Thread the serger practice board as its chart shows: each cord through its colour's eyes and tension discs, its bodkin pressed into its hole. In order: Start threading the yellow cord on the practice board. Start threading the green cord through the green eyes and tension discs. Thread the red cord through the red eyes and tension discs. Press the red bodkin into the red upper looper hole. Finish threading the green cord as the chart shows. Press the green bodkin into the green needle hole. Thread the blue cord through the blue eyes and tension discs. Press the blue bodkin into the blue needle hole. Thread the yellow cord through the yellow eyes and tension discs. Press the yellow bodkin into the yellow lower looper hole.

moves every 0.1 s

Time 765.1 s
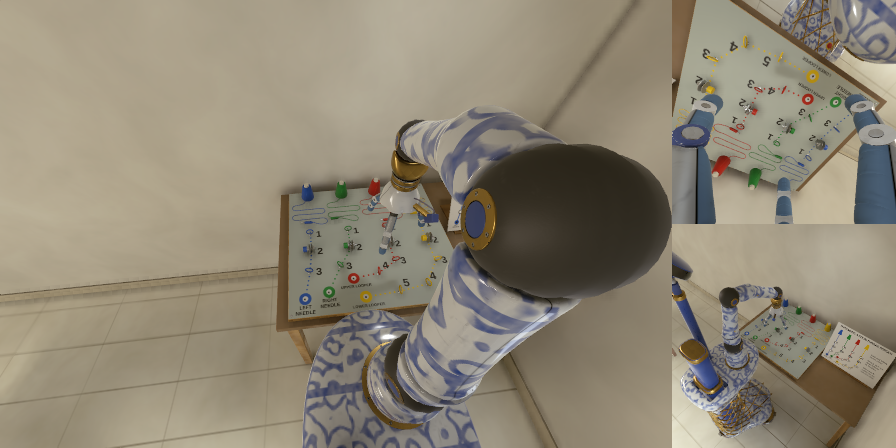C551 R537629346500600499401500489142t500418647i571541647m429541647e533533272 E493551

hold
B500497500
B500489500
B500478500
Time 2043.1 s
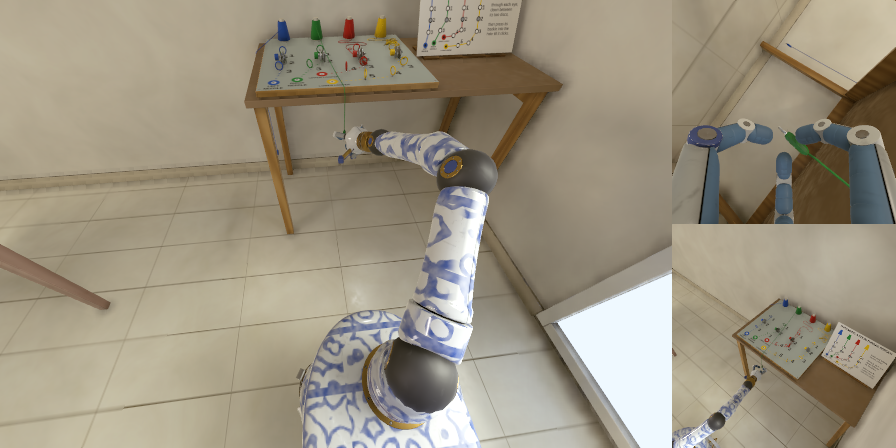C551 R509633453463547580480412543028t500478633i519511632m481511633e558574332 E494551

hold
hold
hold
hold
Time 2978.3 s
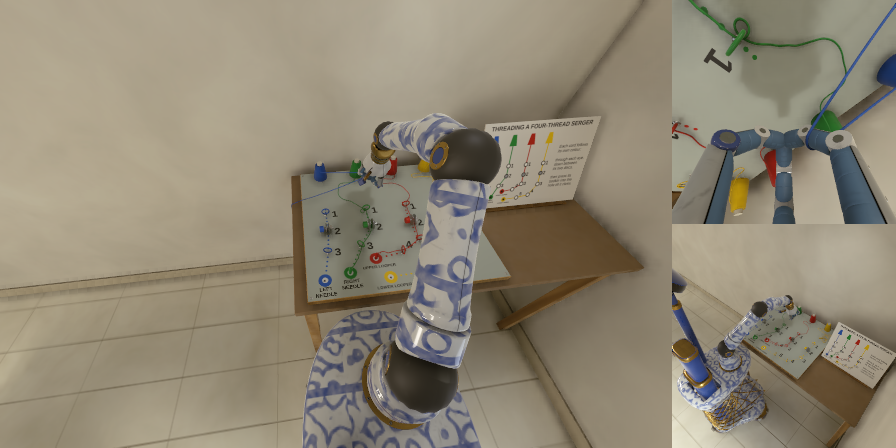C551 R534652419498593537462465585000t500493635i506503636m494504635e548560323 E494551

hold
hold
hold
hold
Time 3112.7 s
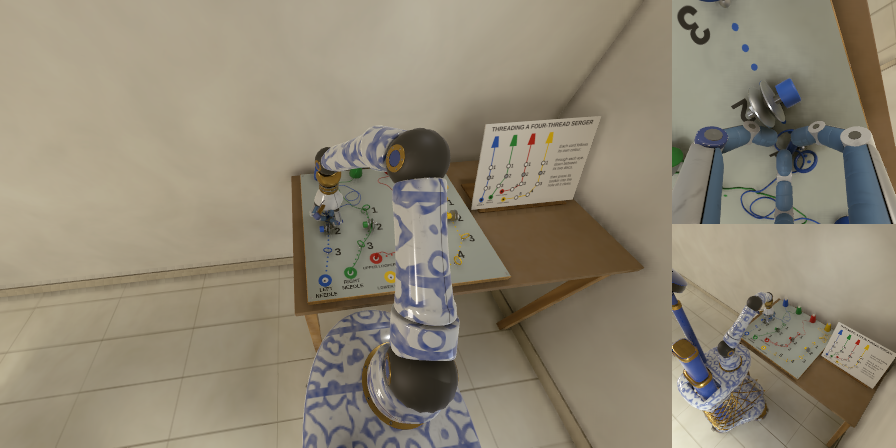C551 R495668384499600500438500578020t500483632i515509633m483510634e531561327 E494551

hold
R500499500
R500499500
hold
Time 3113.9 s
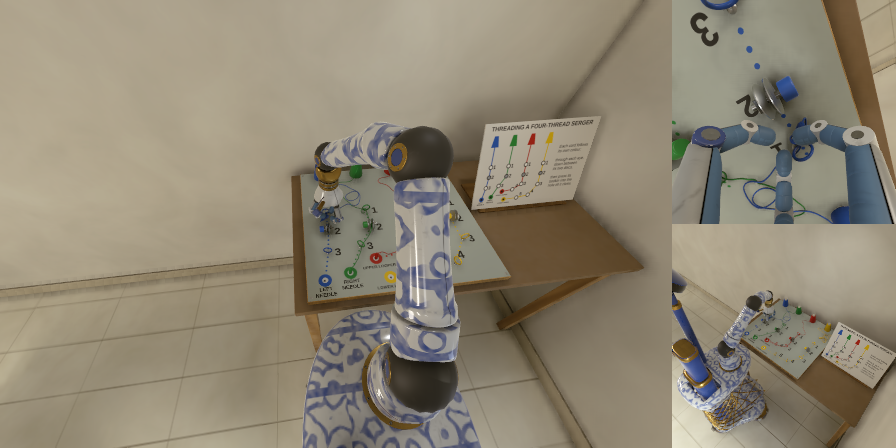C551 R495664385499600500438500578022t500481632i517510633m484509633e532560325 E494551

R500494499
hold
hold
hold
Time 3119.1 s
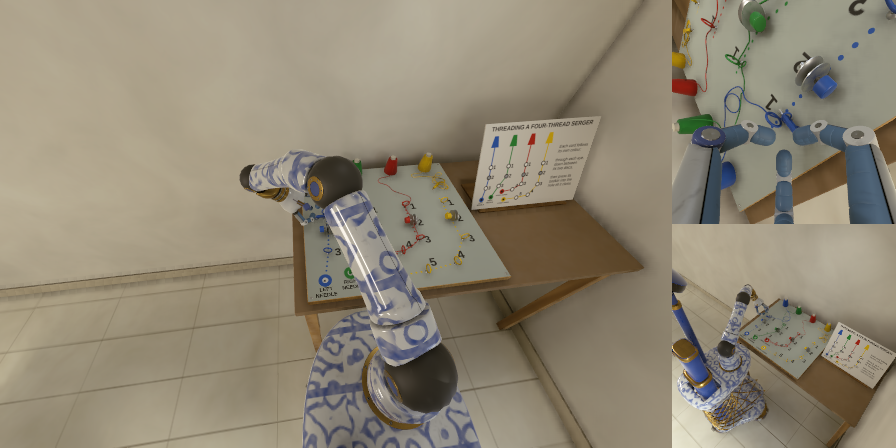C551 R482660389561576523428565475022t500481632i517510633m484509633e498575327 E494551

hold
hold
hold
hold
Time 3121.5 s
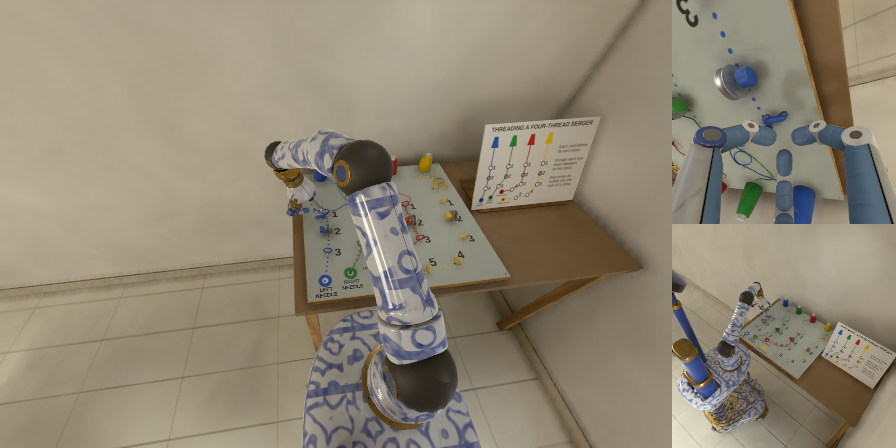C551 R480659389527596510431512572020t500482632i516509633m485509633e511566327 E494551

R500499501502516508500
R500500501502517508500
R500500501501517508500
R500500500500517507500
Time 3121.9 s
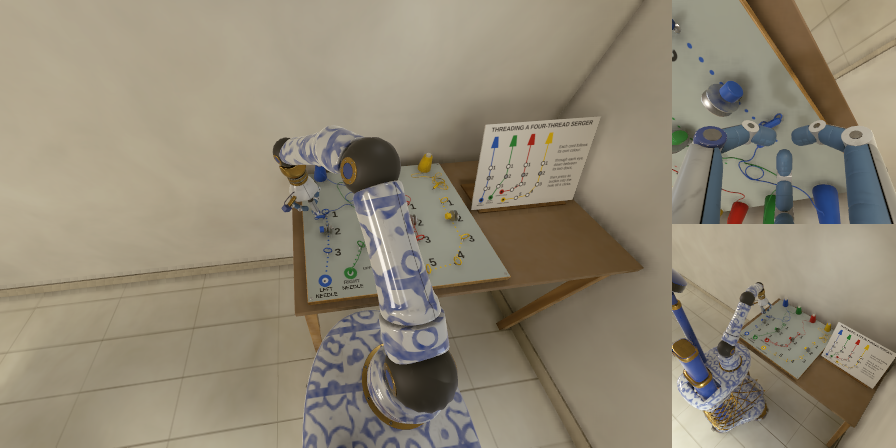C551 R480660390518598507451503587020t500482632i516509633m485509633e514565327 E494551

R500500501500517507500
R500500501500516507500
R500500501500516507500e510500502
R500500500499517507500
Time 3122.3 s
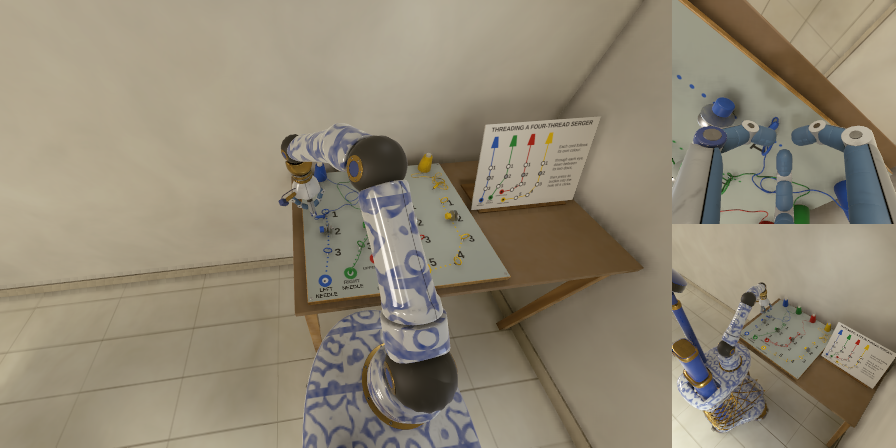C551 R480660390510599504475499597020t500482632i516509633m485509633e517564327 E494551

R501500500498517507500
R500500501498517507500
R500501501498517506500
R500501501498517506500
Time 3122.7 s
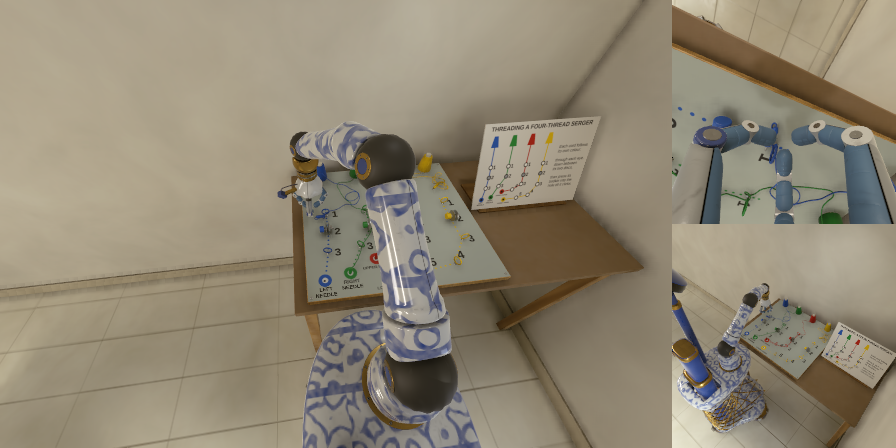C551 R479660390500600500501500600020t500482632i516509633m485509633e519564328 E494551

R500500501497517506500
R501500501496517506500
R500501500496517506500
R500500500496516506500
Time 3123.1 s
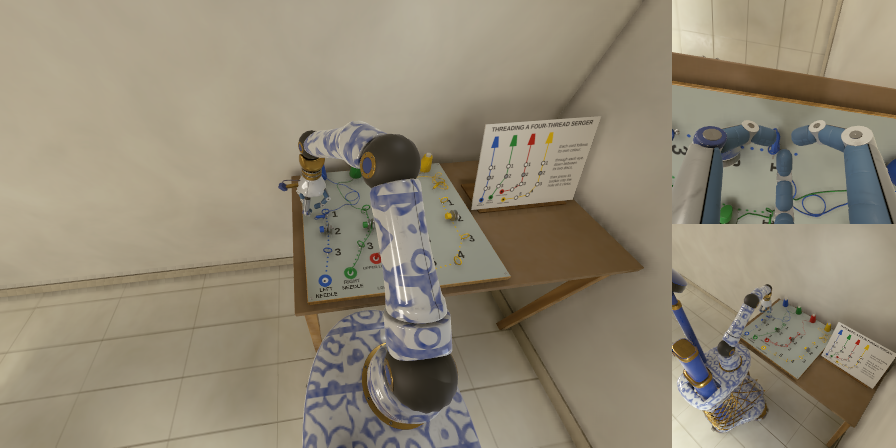C551 R479660390491600496527506596020t500482632i516509633m485509633e522565328 E494551

R500500501496516505500
R500501501496517505500
R500500501495517505500
R500500501494517505500
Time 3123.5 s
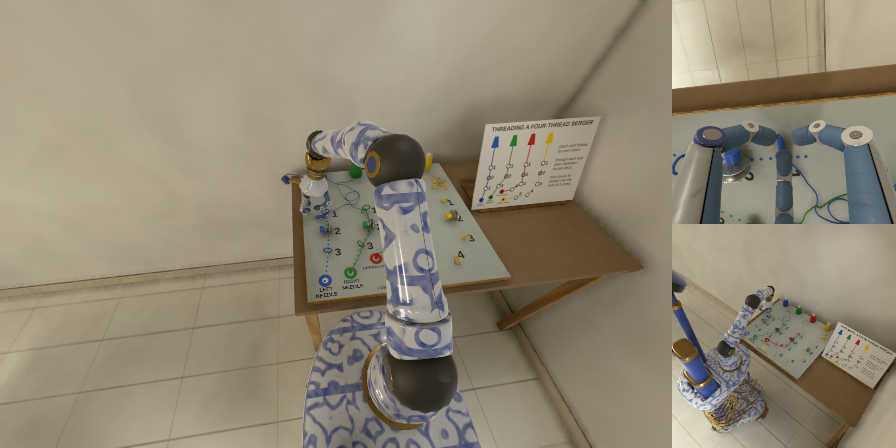C551 R479660391482598493550515586020t500482632i516509633m485509633e524565329 E494551

R500501501494516505500
R500501501494516505500
R500500500493516505500
R500500500493516505500
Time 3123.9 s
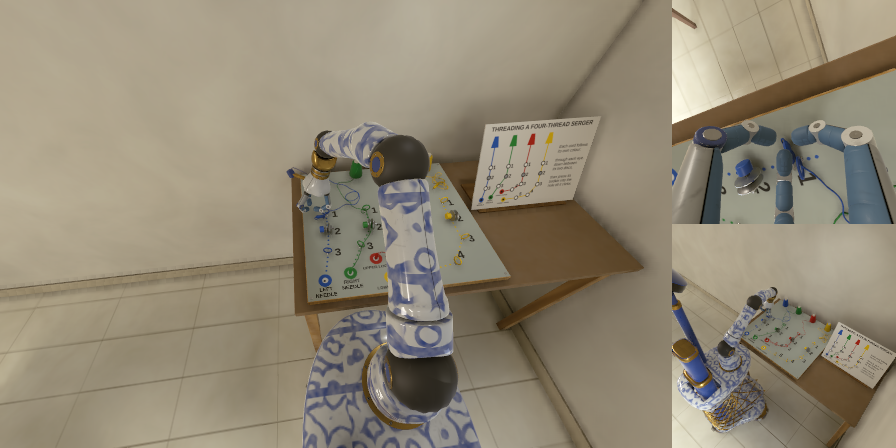C551 R478661391473596490568527569020t500482632i516509633m485509633e526567330 E494551

R501501501493516504500
R500501501492516504500
R500501501492516504500
R500501500491516504500
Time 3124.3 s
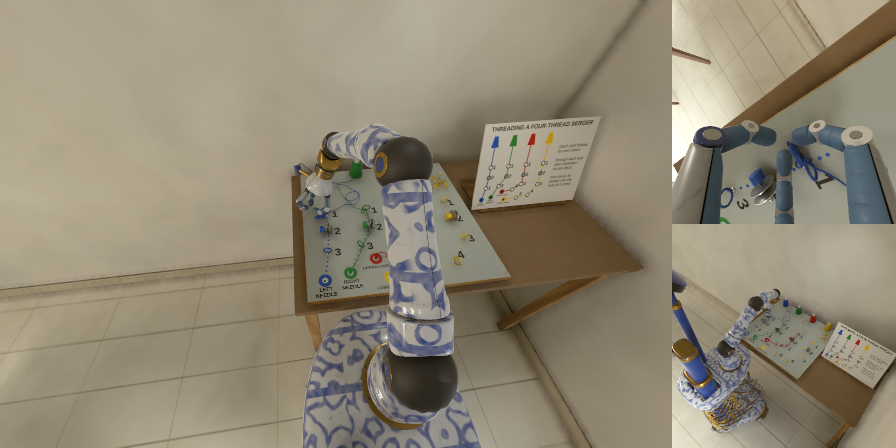C551 R478661391464592487580538546020t500482632i516509633m485509633e528568332 E494551

R500501500492514504500
R500500501495509502500
R500500500498503501500
hold
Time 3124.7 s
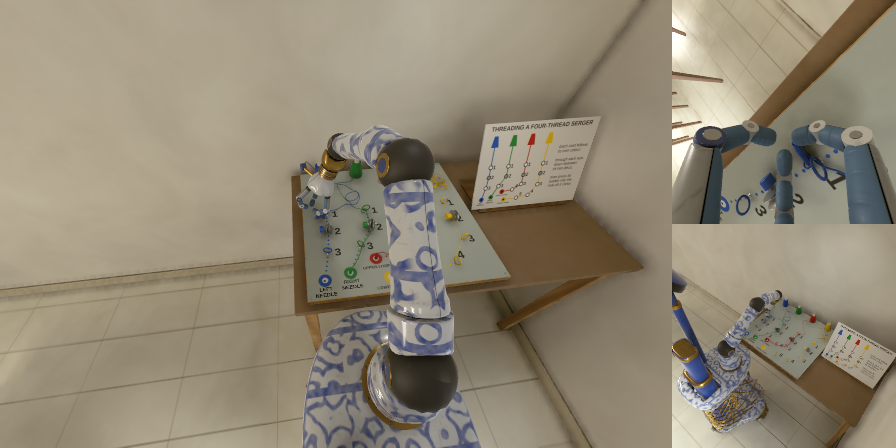C551 R478661391459590485584544531020t500482632i516509633m485509633e529569333 E494551

hold
hold
R505502498500504500500
R510506496500507500500
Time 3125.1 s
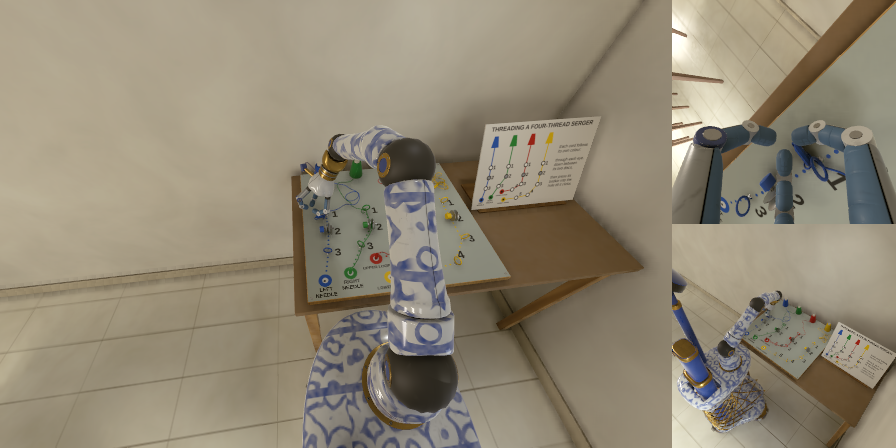C551 R478662391459590486585544529020t500482632i516509633m485509633e530568332 E494551

R512509494500506500500
R511511494
R508511496
R505511498
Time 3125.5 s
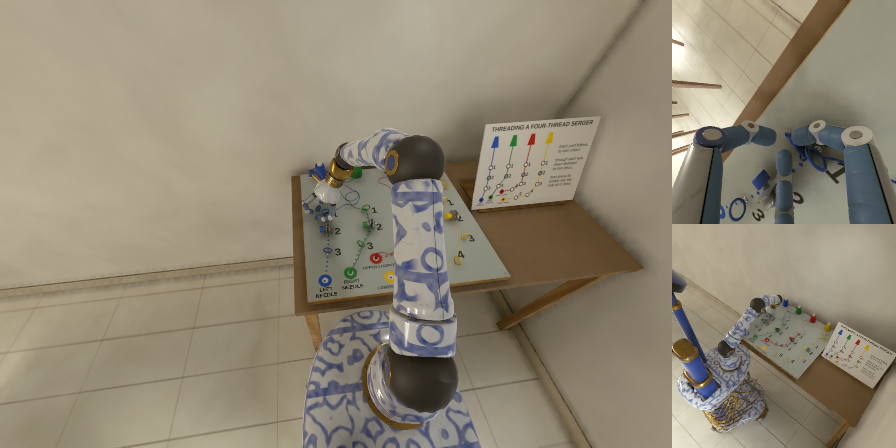C551 R483666389458590488586544525020t500482632i516509633m485509633e533567331 E494551

R503509499
R502506499
R501503500
R500501500
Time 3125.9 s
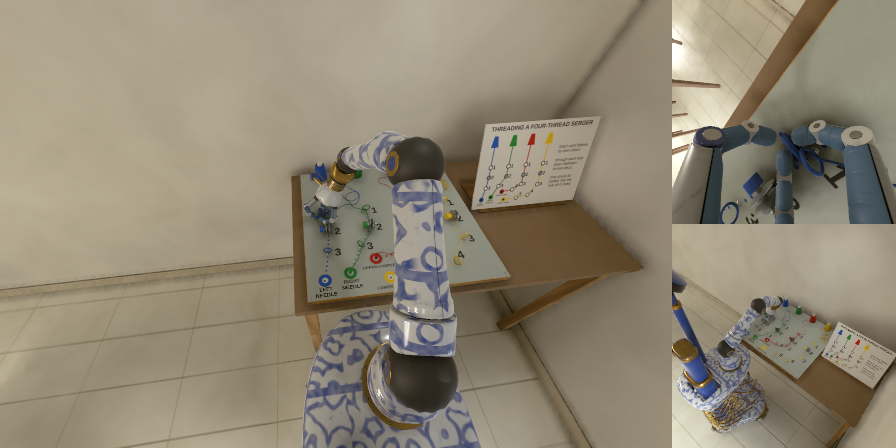C551 R484669388458590488586544525020t500482632i516509633m485509633e533568332 E494551

hold
Rt500502500i497499500m502498500
Rt500505500i495498500m504497500
Ri495498500m504497500
Rt500502500i499499500m501499500
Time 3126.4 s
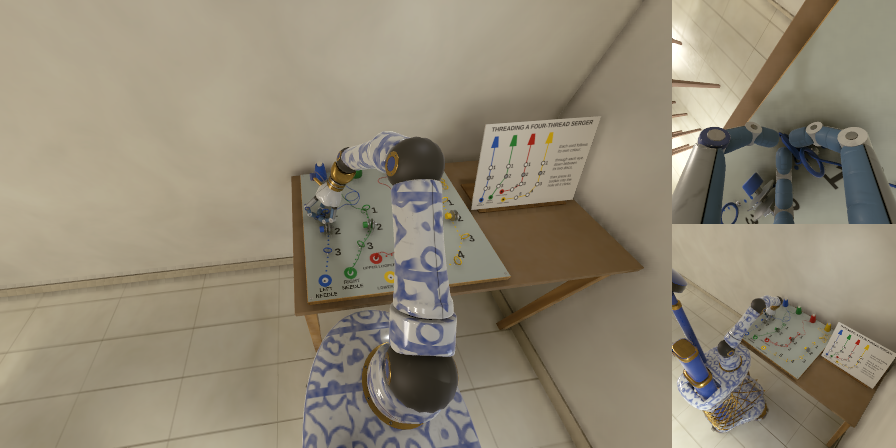C551 R484669388458590488586544525012t500486632i512507633m488507633e533568332 E494551

Rt500501499i497498498m503498498
hold
hold
hold
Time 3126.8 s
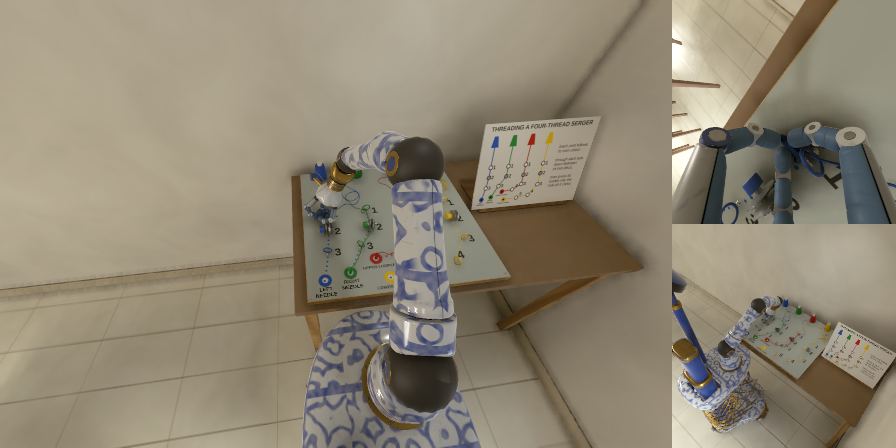C551 R484669388458590488586544525011t500487631i512506632m488506632e533568332 E494551

hold
R499500500
R497499499
R496498499
R496498499
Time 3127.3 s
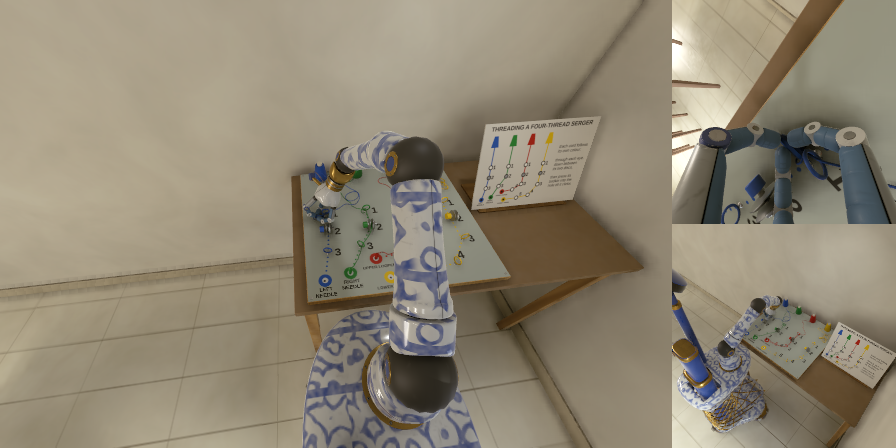C551 R482669388458590488586544525011t500487631i512506632m488506632e533568332 E494551

R495498499e501500500
R494498499
R495498499
R495498499
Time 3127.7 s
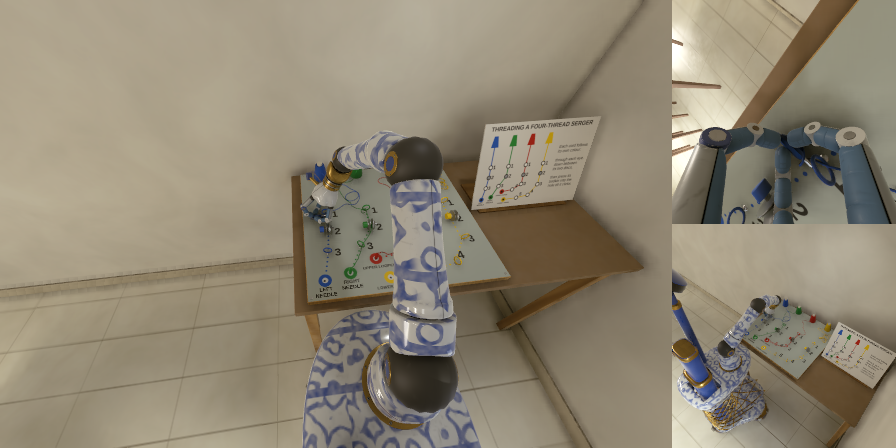C551 R480668388458590488586544525011t500487631i512506632m488506632e532568332 E494551

R495498499
R495497498
R495497498
R495497498
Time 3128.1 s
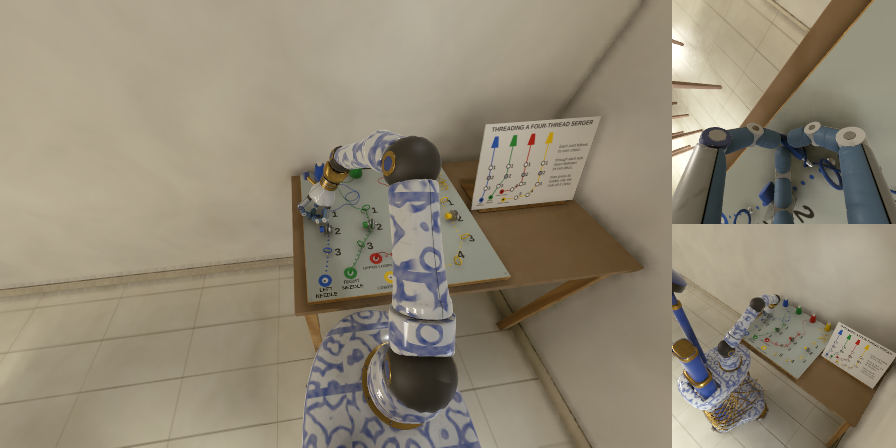C551 R478667387458590488586544525011t500487631i512506632m488506632e531568332 E494551

R496497498
R497497498
hold
hold
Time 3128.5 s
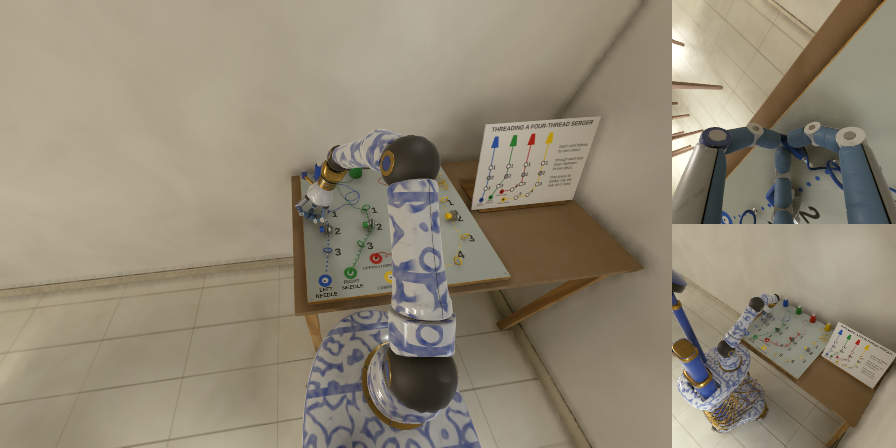C551 R477666386458590488586544525011t500487631i512506632m488506632e531567331 E494551

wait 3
R500497501
R499495501
R498493501
R497491502
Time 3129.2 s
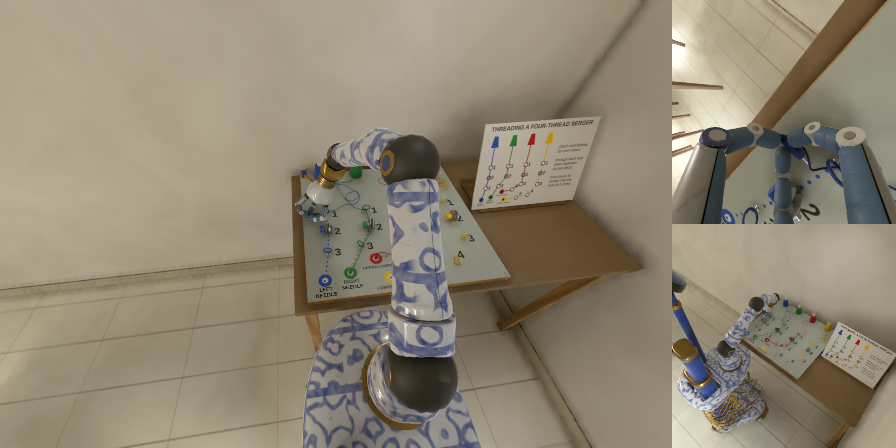C551 R476665387458590488586544525011t500487631i512506632m488506632e530566331 E494551

R497489502
R497488501
R497488501500501500500
R497487500500502500500
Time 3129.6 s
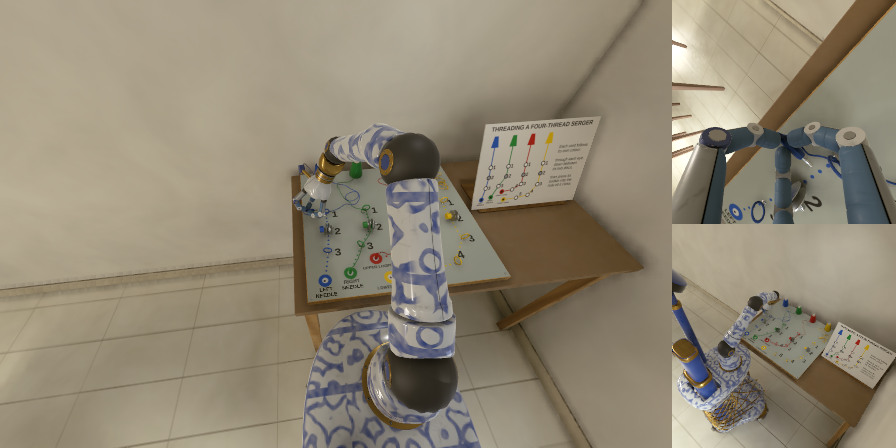C551 R475660388458590488587544524011t500487631i512506632m488506632e529565329 E494551

R498487498500506500500
R499487497500511500500
R500487497500514500500
R501487496500515500500
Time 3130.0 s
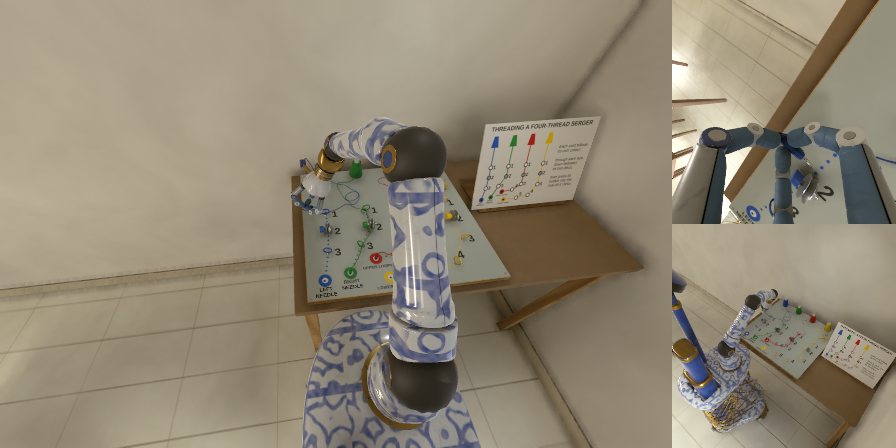C551 R474654387457590495589544512011t500487631i512506632m488506632e529559324 E494551

R502488496500516500500
R503489495500517500500
R504490495500518500500
R504490494500518500500
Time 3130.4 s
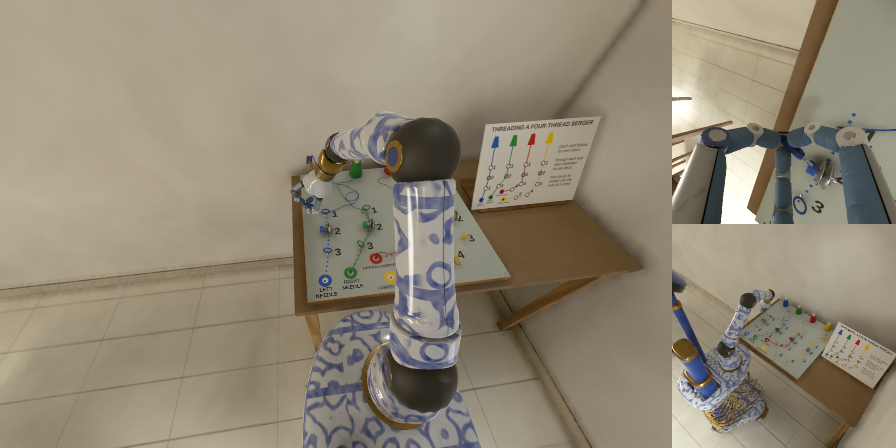C551 R476649385457590506589544488011t500487631i512506632m488506632e529551316 E494551

R503491495500517500500
R503492495500515500500
R503493496499513500500
R502494496500510500500
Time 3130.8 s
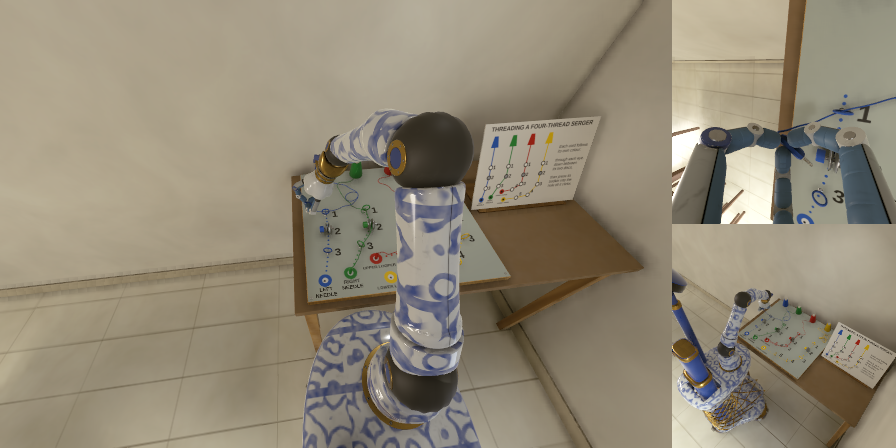C551 R477646383459590516584544467011t500487631i512506632m488506632e527546309 E494551

R502497498500506500500
hold
hold
hold
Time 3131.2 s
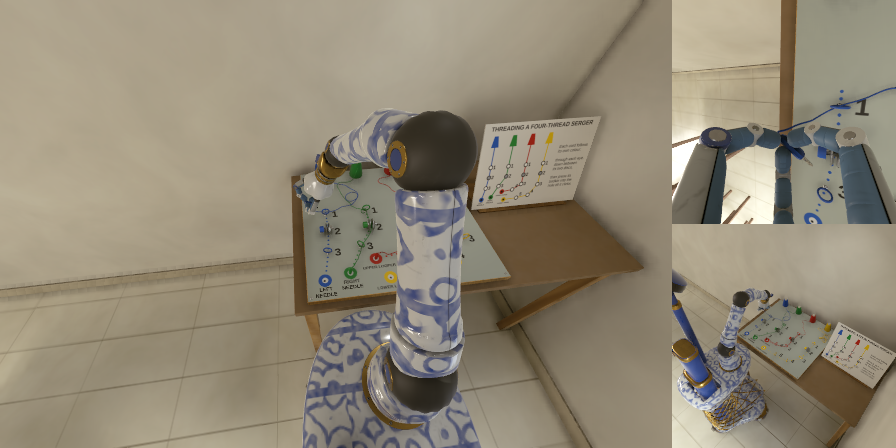C551 R478645383460590518582544463011t500487631i512506632m488506632e527545307 E494551

hold
R502498498499501498500
R505496497498502497500
R507494497498503496500
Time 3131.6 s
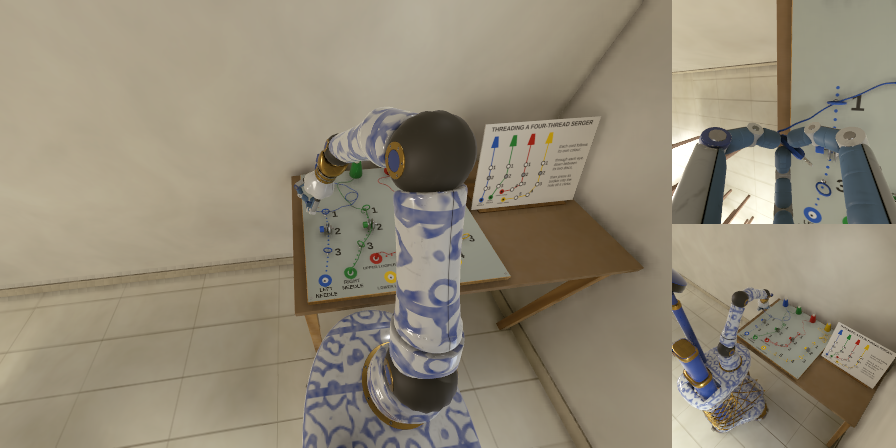C551 R479644382463591517582541460011t500487631i512506632m488506632e526545306 E494551

R509494496498504495500
R509493495497505495500
R510493494497505494500
R510492494497505494500
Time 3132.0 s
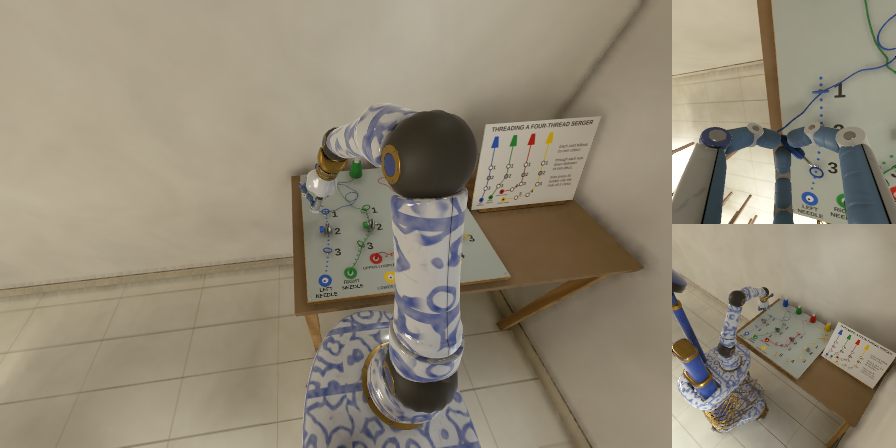C551 R484641380472594516582533453010t500487631i512506632m488506632e524543303 E494551

R510492493497505494500
R510492493497504494500
R509492492497504495500
R509493491497503496500
